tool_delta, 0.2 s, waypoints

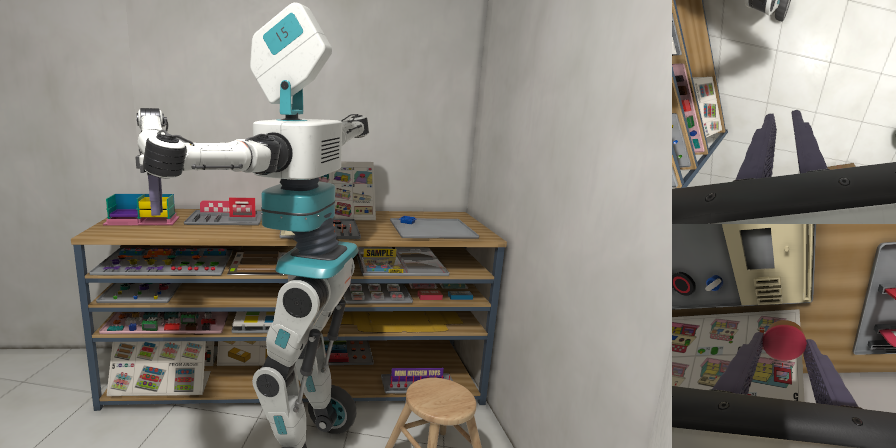R -186 405 2165, 4 95 30, -99 0 15, 54. L -515 325 1340, 0 100 0, 16 0 -99, 22. Base. Camera 565, 1 26 97, 100 -2 0

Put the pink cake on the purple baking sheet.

R500500500500500500490 L500500500500500500500 B500500563
